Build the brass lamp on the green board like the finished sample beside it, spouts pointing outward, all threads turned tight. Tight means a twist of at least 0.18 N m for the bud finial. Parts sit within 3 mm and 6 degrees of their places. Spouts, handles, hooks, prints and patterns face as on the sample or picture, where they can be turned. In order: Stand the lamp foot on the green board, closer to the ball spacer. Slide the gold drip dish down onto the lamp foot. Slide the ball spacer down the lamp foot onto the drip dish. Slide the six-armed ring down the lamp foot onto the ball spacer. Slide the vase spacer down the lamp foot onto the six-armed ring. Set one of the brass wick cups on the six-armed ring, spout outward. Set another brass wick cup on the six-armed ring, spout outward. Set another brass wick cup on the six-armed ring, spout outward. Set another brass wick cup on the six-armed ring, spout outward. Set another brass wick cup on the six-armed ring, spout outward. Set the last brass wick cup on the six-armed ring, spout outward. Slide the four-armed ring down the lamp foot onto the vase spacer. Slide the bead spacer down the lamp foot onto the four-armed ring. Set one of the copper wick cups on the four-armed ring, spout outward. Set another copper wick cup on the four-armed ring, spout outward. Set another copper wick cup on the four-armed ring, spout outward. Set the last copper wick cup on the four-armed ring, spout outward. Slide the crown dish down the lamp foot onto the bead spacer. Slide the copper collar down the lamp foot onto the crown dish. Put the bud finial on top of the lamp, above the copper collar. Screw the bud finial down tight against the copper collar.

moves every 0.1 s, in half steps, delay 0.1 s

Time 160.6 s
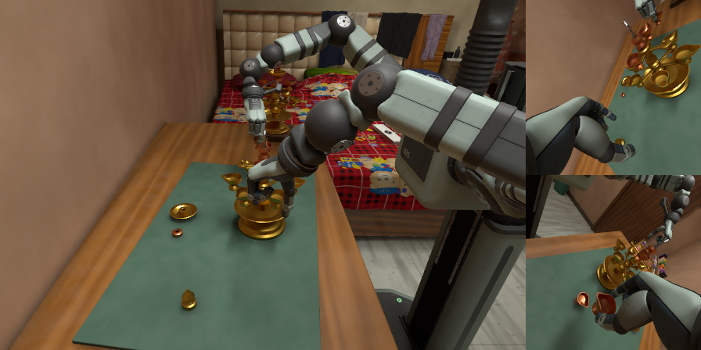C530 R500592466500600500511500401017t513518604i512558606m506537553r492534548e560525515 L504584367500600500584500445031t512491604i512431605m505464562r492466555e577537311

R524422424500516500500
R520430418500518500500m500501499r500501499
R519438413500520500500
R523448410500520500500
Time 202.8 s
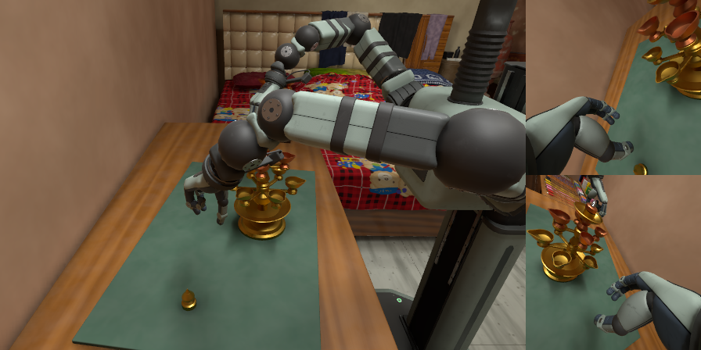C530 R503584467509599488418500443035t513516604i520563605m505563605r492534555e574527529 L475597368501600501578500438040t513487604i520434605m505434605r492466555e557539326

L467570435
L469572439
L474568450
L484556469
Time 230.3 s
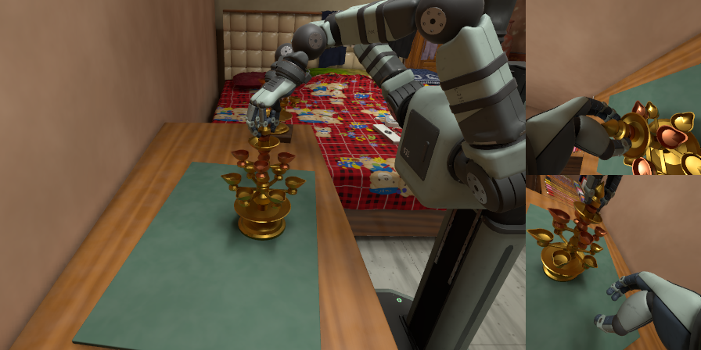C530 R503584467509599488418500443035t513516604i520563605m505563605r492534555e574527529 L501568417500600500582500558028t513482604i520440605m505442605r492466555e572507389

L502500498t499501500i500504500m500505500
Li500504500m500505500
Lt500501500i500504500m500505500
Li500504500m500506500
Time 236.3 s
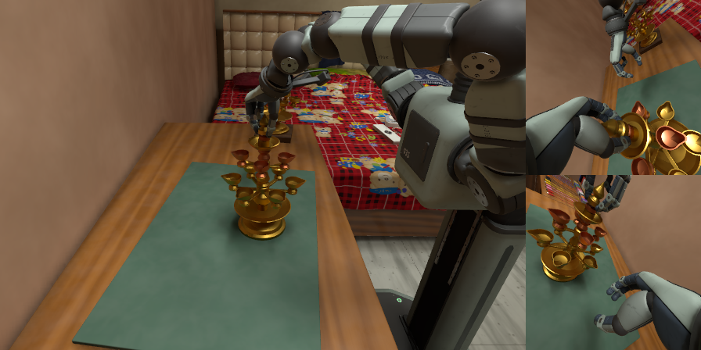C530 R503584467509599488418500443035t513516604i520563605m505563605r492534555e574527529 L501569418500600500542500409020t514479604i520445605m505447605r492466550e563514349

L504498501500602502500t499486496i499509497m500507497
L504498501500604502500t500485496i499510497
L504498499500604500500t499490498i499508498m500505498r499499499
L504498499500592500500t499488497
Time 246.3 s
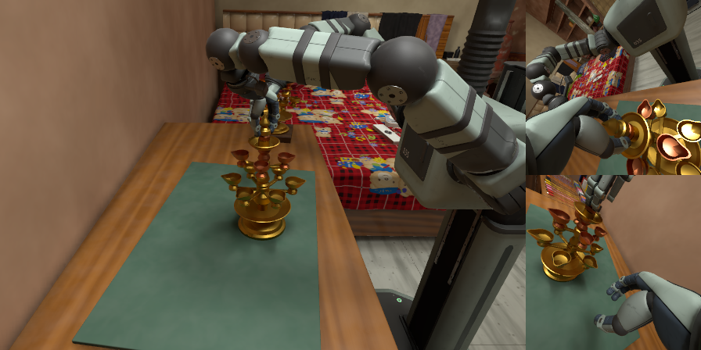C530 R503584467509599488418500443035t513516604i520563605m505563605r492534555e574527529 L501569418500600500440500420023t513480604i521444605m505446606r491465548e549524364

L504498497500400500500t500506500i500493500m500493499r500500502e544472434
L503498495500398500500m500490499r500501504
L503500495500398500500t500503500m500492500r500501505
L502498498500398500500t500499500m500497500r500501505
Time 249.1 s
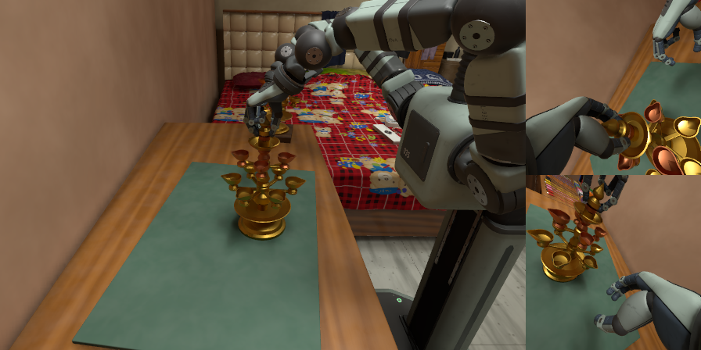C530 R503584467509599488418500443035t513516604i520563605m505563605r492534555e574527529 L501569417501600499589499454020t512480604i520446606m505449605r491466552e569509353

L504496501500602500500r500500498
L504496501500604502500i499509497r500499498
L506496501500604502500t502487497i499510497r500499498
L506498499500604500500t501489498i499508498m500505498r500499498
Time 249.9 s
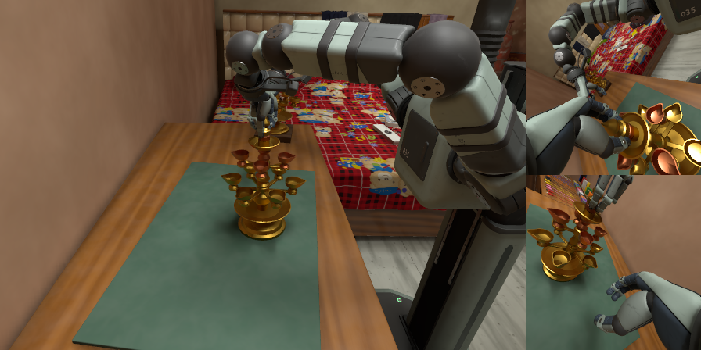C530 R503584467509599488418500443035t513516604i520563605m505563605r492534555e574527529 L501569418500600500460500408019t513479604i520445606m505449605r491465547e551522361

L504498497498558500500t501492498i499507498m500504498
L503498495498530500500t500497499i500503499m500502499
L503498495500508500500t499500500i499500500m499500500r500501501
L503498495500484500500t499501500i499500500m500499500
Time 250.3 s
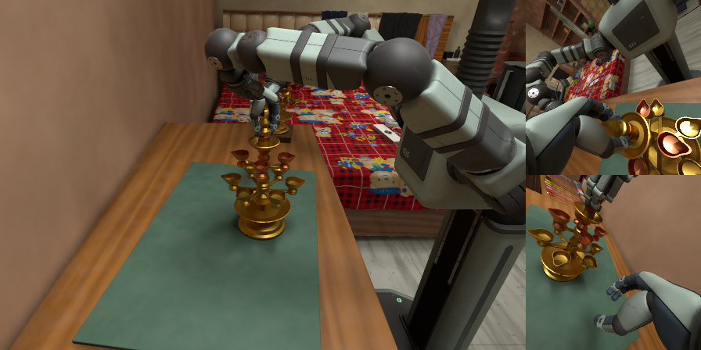C530 R503584467509599488418500443035t513516604i520563605m505563605r492534555e574527529 L501569419499600500430499428020t514479604i520444606m505449605r491464547e548526367

L503498495500462500500i500500499
L503498495500434500500t500501500i500499500m500499500
L504498497500412500500t500503500i500498500m500498500
L504498497500398500500t500506500i500493500m500492500r500500502e546470432
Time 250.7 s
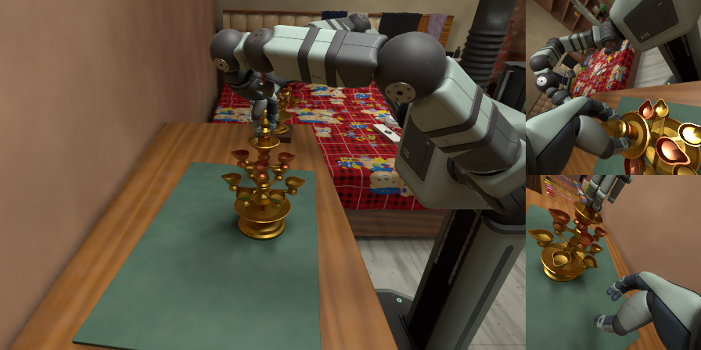C530 R503584467509599488418500443035t513516604i520563605m505563605r492534555e574527529 L501569418500600499459499409023t513481604i520443606m505446605r491465548e554520358

L505498497502398500500m500489499r500501504
L503498495500398500500m501492499r500502505
L502498498500398500500t500501500i500499500m501496500r500501505
L502498500500398502500t500499501r500500504
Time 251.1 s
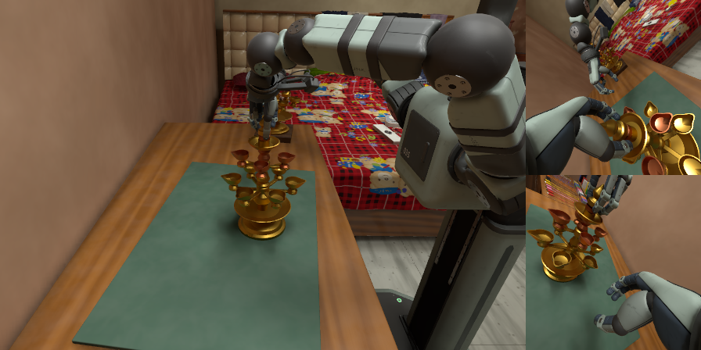C530 R503584467509599488418500443035t513516604i520563605m505563605r492534555e574527529 L501569418501600499532499405037t513486604i520437606m505436605r491466552e563514348

L502498500500398502500t500499500m500500501
L502498498500398500500m500501500
L502500498500398500500
L502500498500398500500e511476587
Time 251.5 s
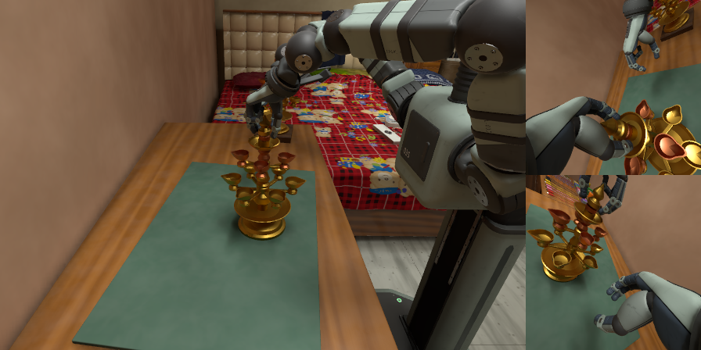C530 R503584467509599488418500443035t513516604i520563605m505563605r492534555e574527529 L501569417501600500588499453035t513485604i520437606m505436605r491466555e570507356

L500500498500398500500
L500500498500396500500
L502500498500400500500t500499500i500502500m500501500
L504498497500416500500t500495500i500506500m500505500
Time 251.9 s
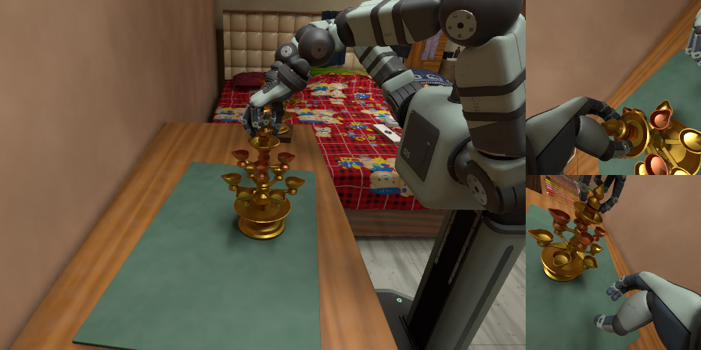C530 R503584467509599488418501443035t513516604i520563605m505563605r492534555e574527529 L501569417501600500597499525035t513485604i520437606m505437605r491466555e571505379

L504500497500440500500
L503500495500468500500i500506500m500505500
Lt500496500i500506500m500505500
Lt500501500i500506500m500505500
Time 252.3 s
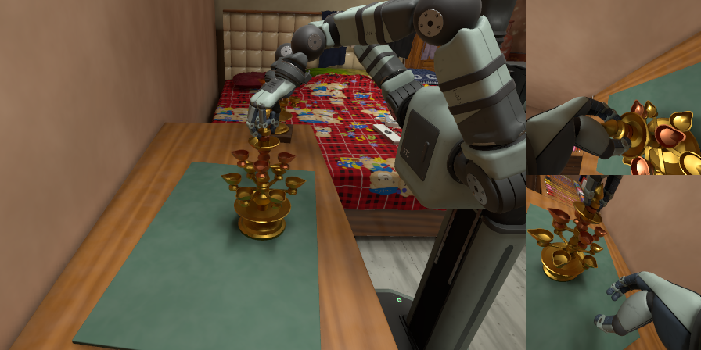C530 R503584467509599488418500443035t513516604i520563605m505563605r492534555e574527529 L501569417501600500581499558026t513481604i520443606m505442605r491466555e571508390

Li500501499m500505500
Lm500505500
L502500500500510500500i500500499m500505500
L502498500500522500500t500495499i500504499m500501499
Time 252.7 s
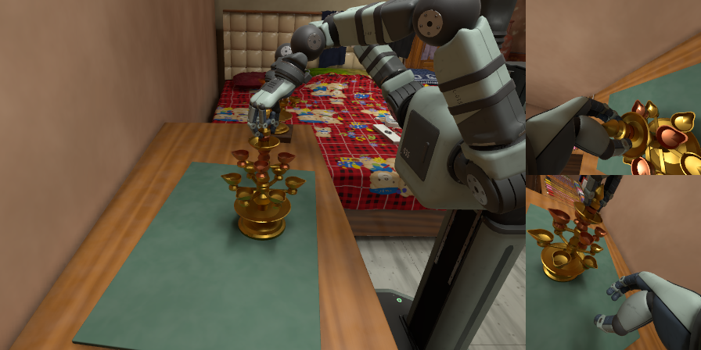C530 R503584467509599488418500443035t513516604i520563605m505563605r492534555e574527529 L501569417501600500582499558024t513483604i520445605m505447605r491466555e571508389

L502498500500538502500t501485497i499508498m500505497r500500499
L502498500500550502500t501479495i499511498m499507496r500500498
L502498500500556500500m499508497
L500498500500558500500i498510497r500500498
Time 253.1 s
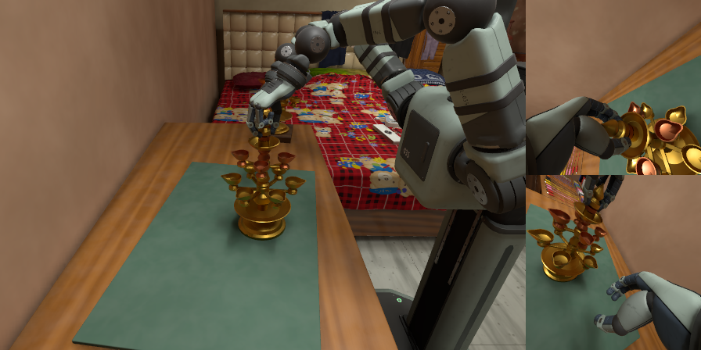C530 R503584467509599488418500443035t513516604i520563605m505563605r492534555e574527529 L501569417500600500595500532020t513480604i520446605m505448605r491466554e572505377

L500498500502560500500i498511497m500508497r500500498
L500498500502558500500r500500498
L502498500500558500500r500500498
L502498500500558502500
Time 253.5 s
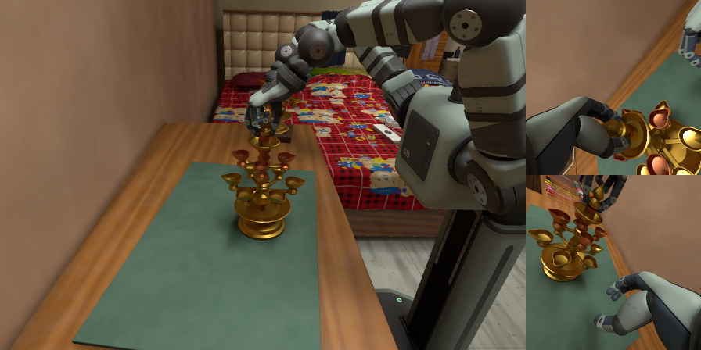C530 R503584467509599488418500443035t513516604i520563605m505563605r492534555e574527529 L501569417501600500600499494019t513480604i520447606m505449605r491466552e571505366

L502498500500558502500r500500498
L502498500500558500500
L502498500500558500500
L502498500502558500500i498511496r500499498
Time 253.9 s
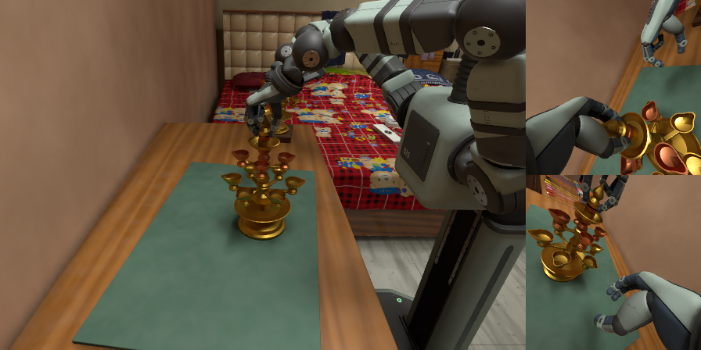C530 R503584467509599488418500443035t513516604i520563605m505563605r492534555e574527529 L501569418500600499586500449019t513480604i520447606m505449605r491466550e569509353

L502498500500558500500
L502496500500558500500
L504496499500558500500
L504498499500558500500r500499499
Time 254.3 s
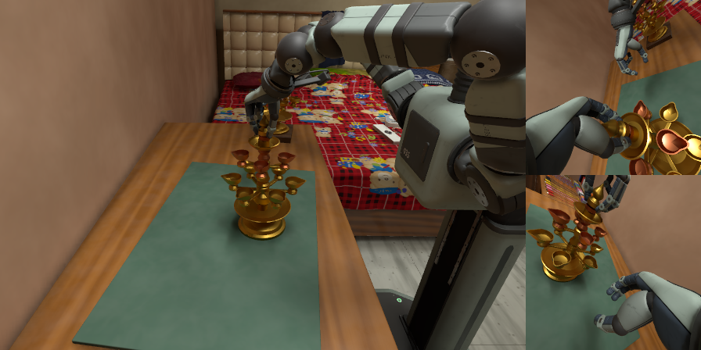C530 R503584467509599488418500443035t513516604i520563605m505563605r492534555e574527529 L500569418500600500557500418019t514480605i520447606m505449605r491465548e565513349

L504496499500558500500t500481494
L504496497500558500500
L504498497500558500500t499482494
L504496499500560500500t499480493i498513495m500508496
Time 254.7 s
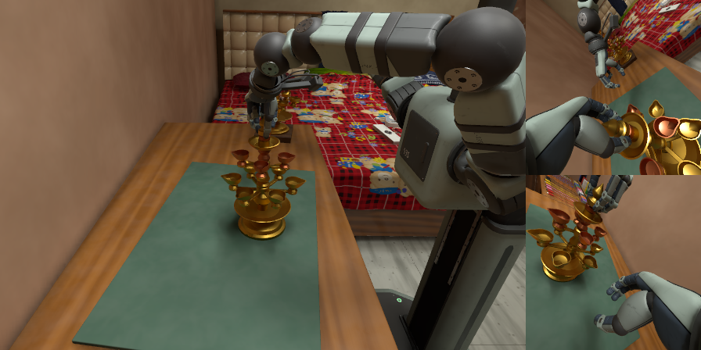C530 R503584467509599488418500443035t513516604i520563605m505563605r492534555e574527529 L501569418500600500518500402018t514479604i520446606m505449605r491464547e560516351

L504496499500558500500t499478493i498515495m500509496
L504498497502558500500t499475491i498516494m500511495
L504496497502558500500
L504498497500558500500
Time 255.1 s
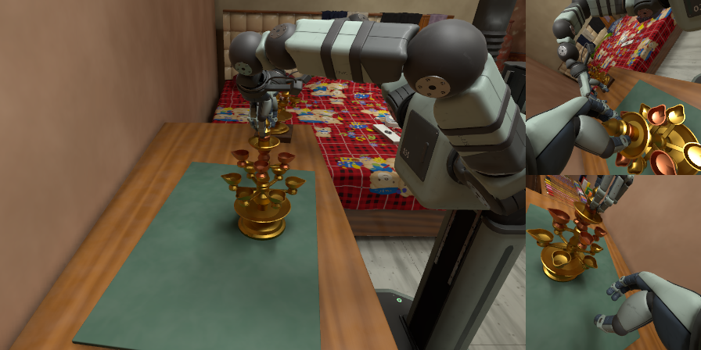C530 R503584467509599488418500443035t513516604i520563605m505563605r492534555e574527529 L501569418501600501476501403018t515478604i520446606m505449605r491464547e554520357

L505498497500558500500m499510495
L505498497500556500500
L505498495500540500500
L505498495500522500500
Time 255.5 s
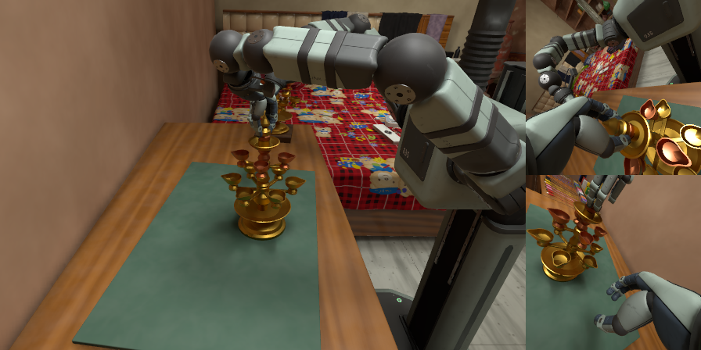C530 R503584467509599488418500443035t513516604i520563605m505563605r492534555e574527529 L501569419500600500439501420017t515478604i520446606m505450605r491464547e549525365

L505498495500512500500t497477492i497518494
L503498495500510500500
L503498495500508500500
L503498495500508500500t496477492i499519493
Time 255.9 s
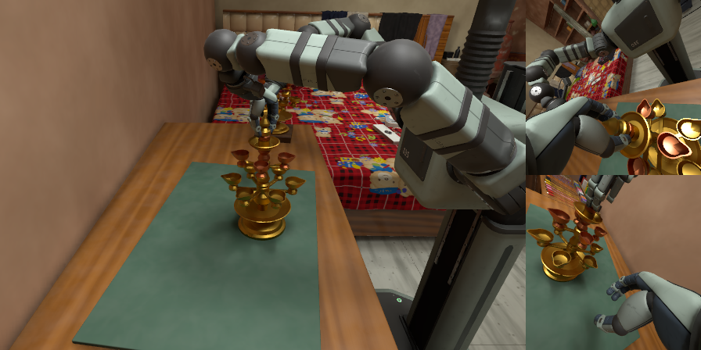C530 R503584467509599488418500443035t513516604i520563605m505563605r492534555e574527529 L501569419500600501432501427017t516477604i518445606m504450605r491464547e547526367

hold
hold
Lt495477492m500508496
hold
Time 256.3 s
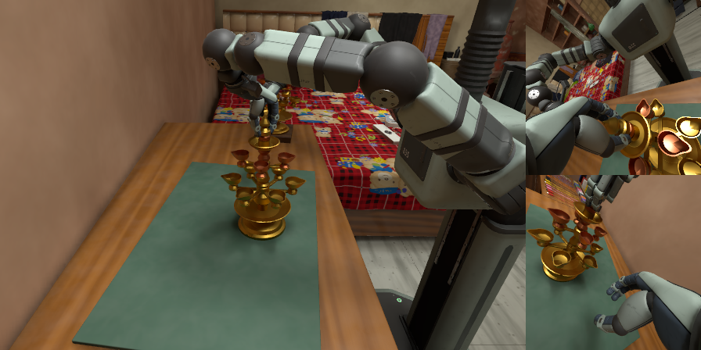C530 R503584467509599488418500443035t513516604i520563605m505563605r492534555e574527529 L501569419500600501430501428017t516478604i521445606m504450605r491464547e547527367

L504498497
hold
Lt494477491
hold
hold
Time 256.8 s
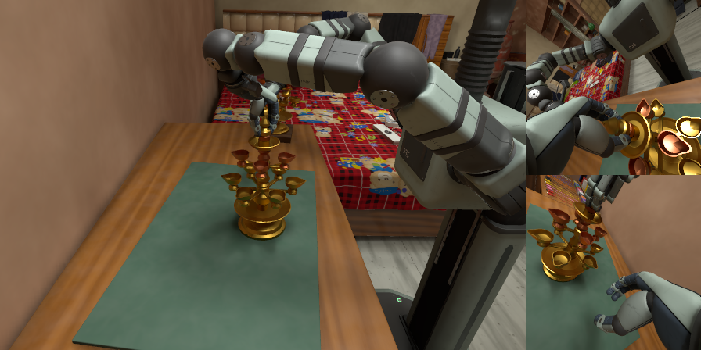C530 R503584467509599488418500443035t513516604i520563605m505563605r492534555e574527529 L501569419500600501430501428017t514478604i521445606m504450605r491464547e547527367

hold
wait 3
Lt498488497i498510497m500504498
L503498495500498500500t501500500i500501500m500501500
L505498495500482500500t500501500i500499500m500499500
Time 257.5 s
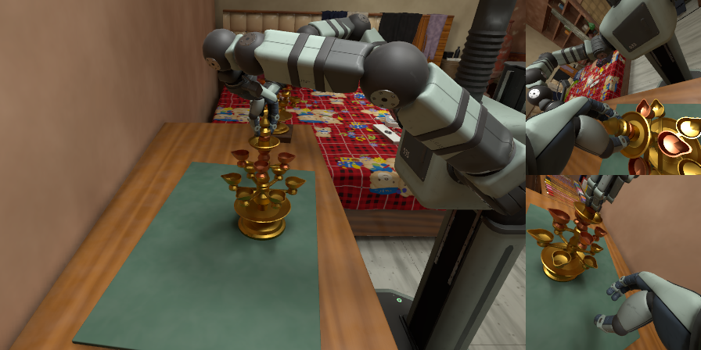C530 R503584467509599488418500443035t513516604i520563605m505563605r492534555e574527529 L501569419501600500431501428018t513478604i521445606m504450605r491464547e547526367

L505498495500460500500
L505498495500428500500t499500500i500499500m500499500
L505496495500404500500t500501500i500499500m500499500
L505496495498392500500t501504500i500495500m500495500
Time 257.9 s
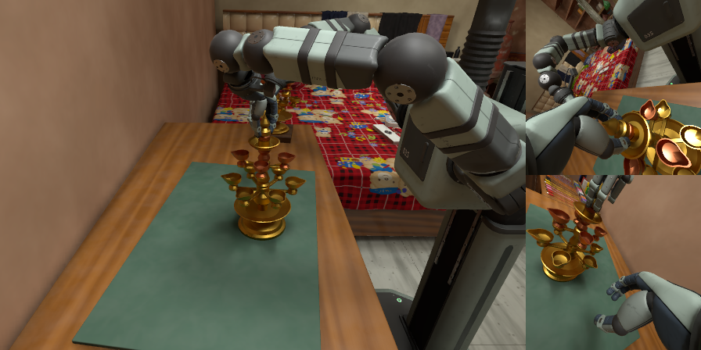C530 R503584467509599488418500443035t513516604i520563605m505563605r492534555e574527529 L501569418501600500463501407022t512480604i521444606m504447606r491464547e555520357

L504498497498390500500t502507500i500492499m500489499r500501504
L502500498500388500500t501506500i499493499m501489498r500502505
L502500498500392500500t500496500i499507499m501502500r500502508e544472483
L502498498500414502500t500493500i499506500m501504500
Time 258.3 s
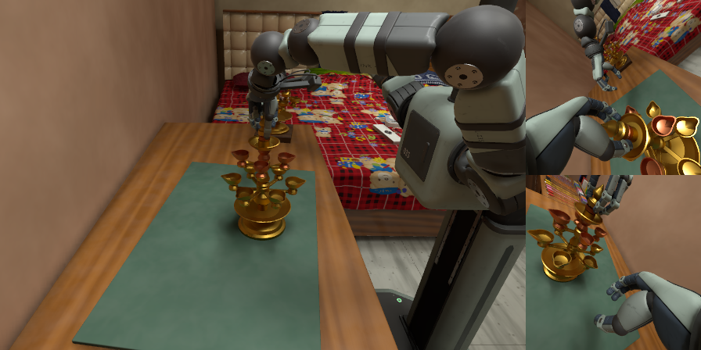C530 R503584467509599488418500443035t513516604i520563605m505563605r492534555e574527529 L501569418501600500541499409037t513486604i520437605m505437605r491465551e566512349

L502498498500440502500m500504501
L502498500500468500500t500494500i500501500m500503500
Lm500505500
L502498498t500501500
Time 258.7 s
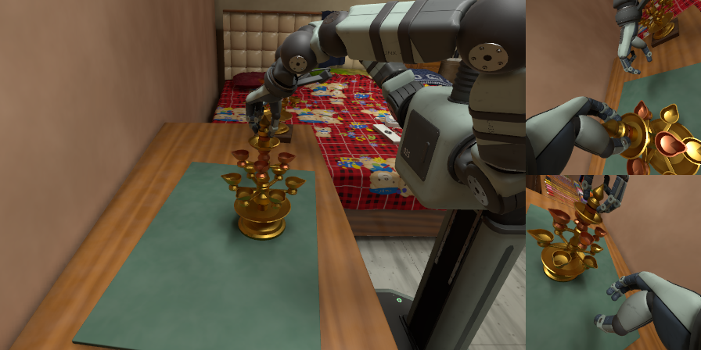C530 R503584467509599488418500443035t513516604i520563605m505563605r492534555e574527529 L501569418501600500571500430024t513479605i520443606m505442605r491466555e569510351

Lt500499500i500502500m500501500
Lt501489497i499506498m500504498r500500499
Lt501479493i499511497m499508496r500500497
hold
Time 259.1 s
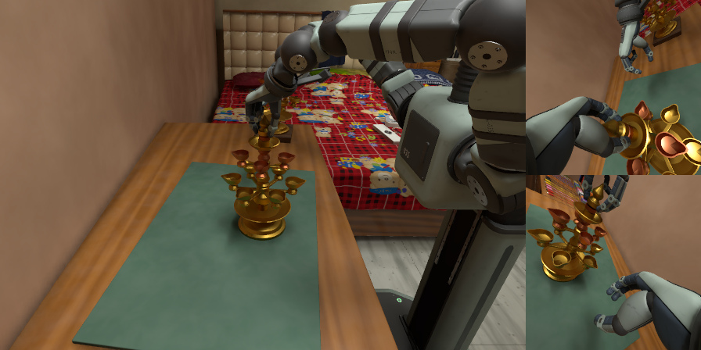C530 R503584467509599488418500443035t513516604i520563605m505563605r492534555e574527529 L501569418501600500571499430020t513478604i520444605m505444605r491466554e569510351

Lt501481494m500508497
Li498510497r500500498
Lr500500498
Lr500500498
hold
Li498511497r500499498
hold
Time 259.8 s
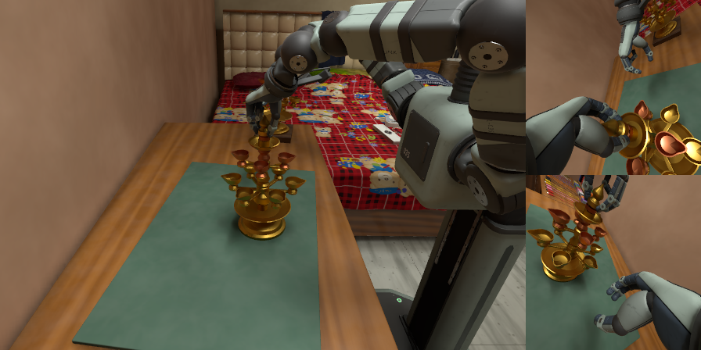C530 R503584467509599488418500443035t513516604i520563605m505563605r492534555e574527529 L501569418501600500571500430020t513477604i520444605m505445605r491465549e569510351

Lt502480494m500508497r500499498
L502498502r500499498
Lt502479493
Li498512497m499509497
Lt502476491i498513496m499510496r500499499
Lt502474490
L504498499500506500500i498513495m500510496
L504498497500516500500t503474490
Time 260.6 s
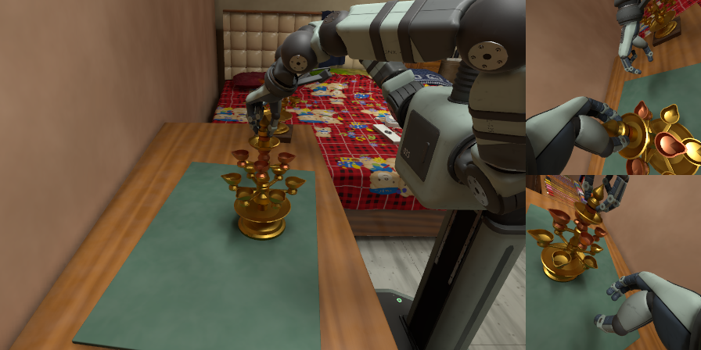C530 R503584467509599488418500443035t513516604i520563605m505563605r492534555e574527529 L501569418501600500570500429019t512477604i520445605m504446605r491463547e569510351

L504498497500524500500
L504498497500526502500
L504498499500526502500
L504498499500528500500
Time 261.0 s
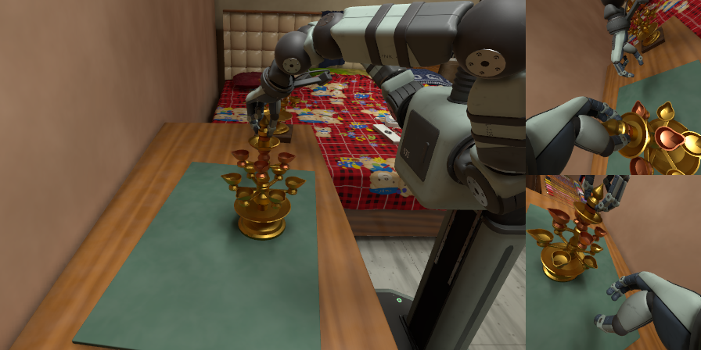C530 R503584467509599488418501443035t513516604i520563605m505563605r492534555e574527529 L501569417500600500557500418018t516476604i520444605m504446605r491463547e567511349

L504498501500524500500t498475490i497515495
L504498501500516500500
L504498499500512500500
L504498499500510500500
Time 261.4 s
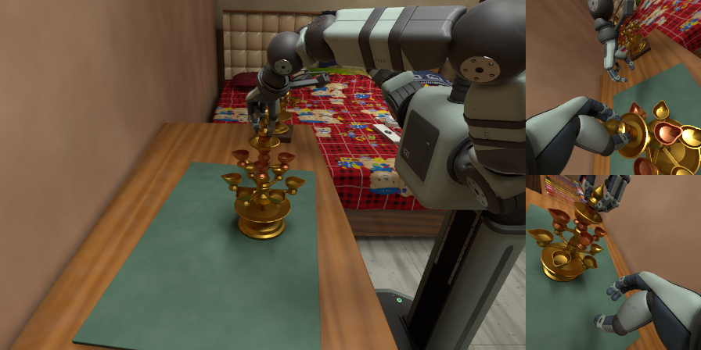C530 R503584467509599488418500443035t513516604i520563605m505563605r492534555e574527529 L501569418500600500545500411018t517476604i519445605m504446605r491463547e566512349

L504498499500510500500t496475490i499514495
L502498500500508500500
L502498500500512500500t495476490
L502498500500520500500
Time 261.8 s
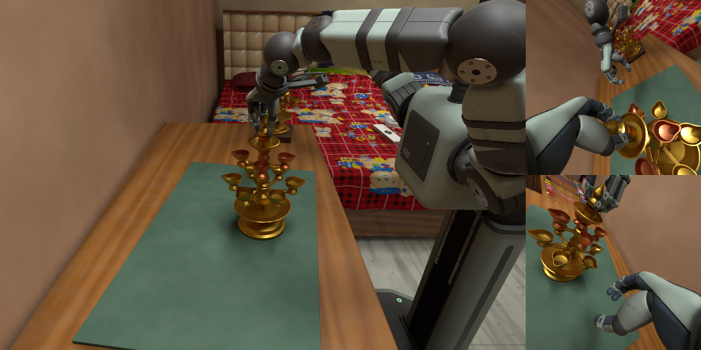C530 R503584467509599488418500443035t513516604i520563605m505563605r492534555e574527529 L501569418500600500539500408018t517476604i519445605m504446605r491463547e565513349

L502498498500522500500
L502498498500518500500t493476490i499513496
L502498498500512500500
L502498498500510500500
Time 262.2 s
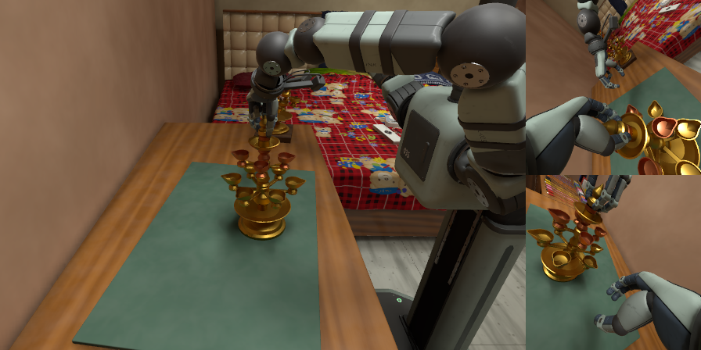C530 R503584467509599488418500443035t513516604i520563605m505563605r492534555e574527529 L501569418500600500527500404017t517476604i520445605m504446605r491463547e563514349

L502498500500510500500
L502498500500510500500t491476490
L502498500500510500500
L502498498500510500500
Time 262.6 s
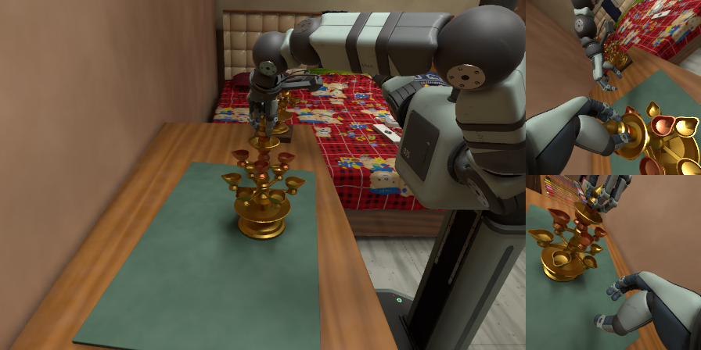C530 R503584467509599488418500443035t513516604i520563605m505563605r492534555e574527529 L501569418500600500521500402017t517476604i520446605m504446605r491463547e562515350

L502498498500510500500t490476490i498512496
L502498500500510500500
L502498500500510502500
L502498498500510502500t489476490m501511495
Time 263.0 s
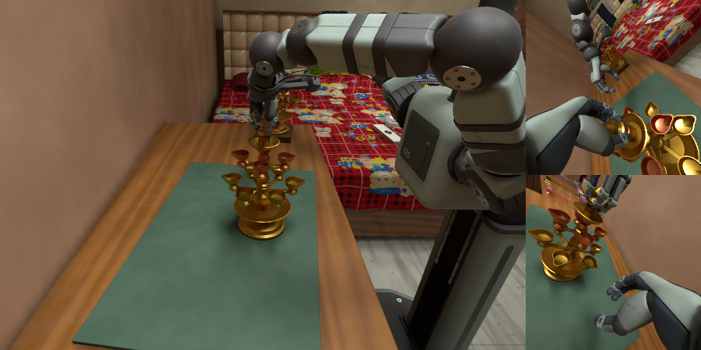C530 R503584467509599488418500443035t513516604i520563605m505563605r492534555e574527529 L502569418500600500515500401017t517476604i520445605m504446605r491463547e562515350

L502498500500510500500
L502498500500498500500
hold
hold
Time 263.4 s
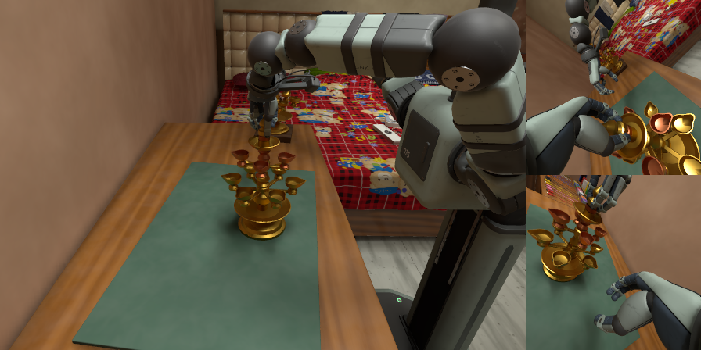C530 R503584467509599488418500443035t513516604i520563605m505563605r492534555e574527529 L502569418500600500515500401018t515476604i520446605m505445605r491463547e562515350

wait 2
Lt496482494i499509498m500508497
Lt497494498i500503499m500503499
Lt500501500i500499500m500499500
L502496498
L502486498t499501500i500499500m500499500
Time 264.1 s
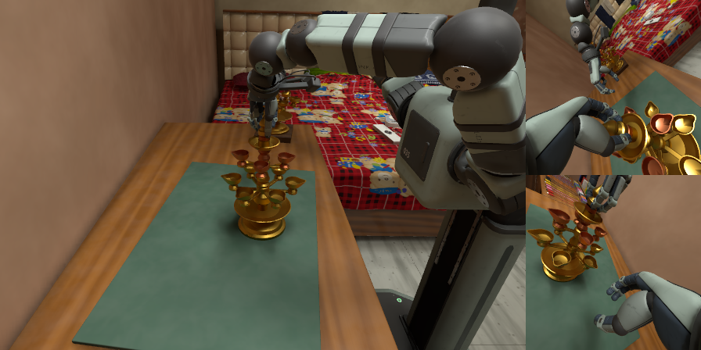C530 R503584467509599488418500443035t513516604i520563605m505563605r492534555e574527529 L501569418500600500515500401020t517478604i521445605m505444605r491463547e562515350

L504474497i500499500m500499500
L504452499t499502500i500497500m500497500
L504436497t498506500i500493500m500493500r500501502
L503432485t498509500i499491500m500491500r500502505
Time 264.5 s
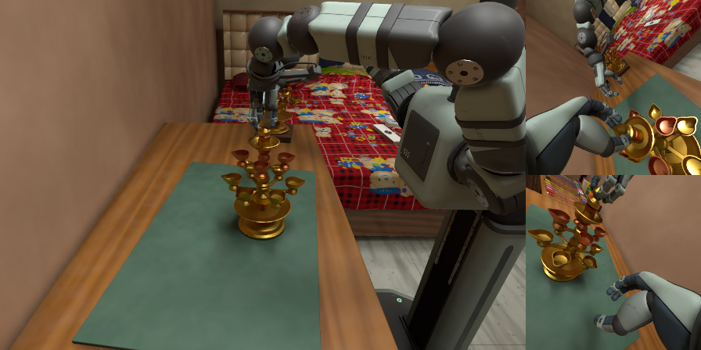C530 R503584467509599488418500443035t513516604i520563605m505563605r492534555e574527529 L501560418500600500514500401026t516480604i521441605m505441605r491464547e564513352

L506442468t498507500m500494500r500502505
L506466440t498504500r500502506
L507490413i500499500
L507520401
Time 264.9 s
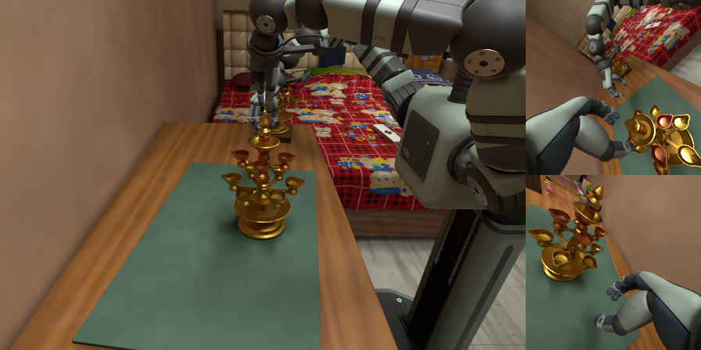C530 R503584467509599488418500443035t513516604i520563605m505563605r492534555e574527529 L502552406500600500514500401039t513487604i520434605m505435605r491466554e568511347

L507540403r500500502
L507548411
L506544419
L506534438
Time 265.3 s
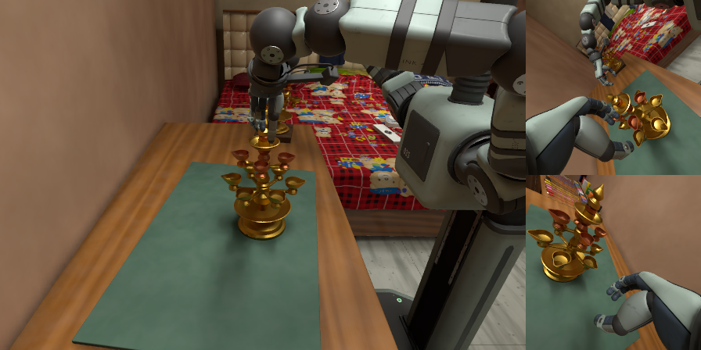C530 R503584467509599488418500443035t513516604i520563605m505563605r492534555e574527529 L503561387500600500514500401039t513487604i520434605m505435605r491466556e573514336

L504522460
L504512481
hold
hold
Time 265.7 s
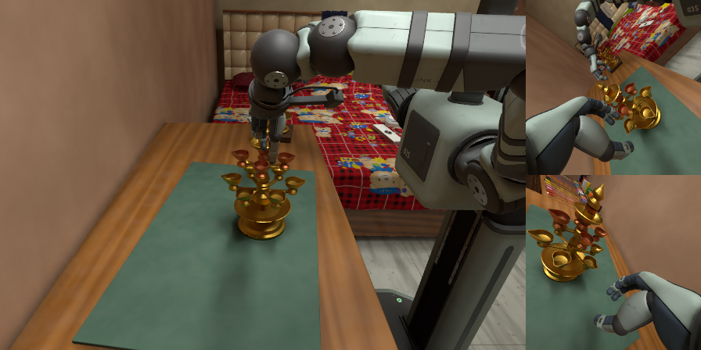C530 R503584467509599488418500443035t513516604i520563605m505563605r492534555e574527529 L504564382500600500514500401039t513487604i520434605m505435605r491466556e575514334

hold
hold
hold
hold
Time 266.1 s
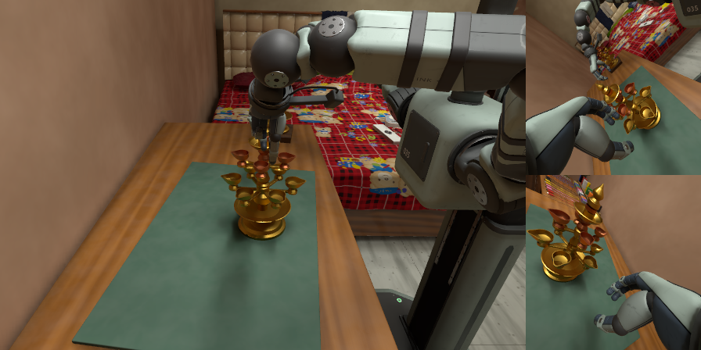C530 R503584467509599488418500443035t513516604i520563605m505563605r492534555e574527529 L504564382500600500514500401039t513487604i520434605m505435605r491466556e575514334

hold
hold
hold
hold
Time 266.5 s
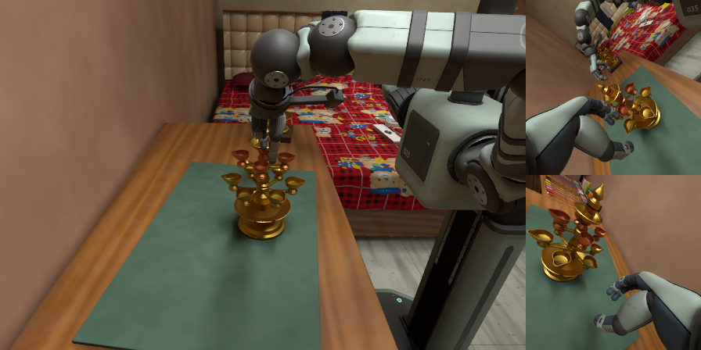C530 R503584467509599488418500443035t513516604i520563605m505563605r492534555e574527529 L504564382500600500514500401039t513487604i520434605m505435605r491466556e575514334

done
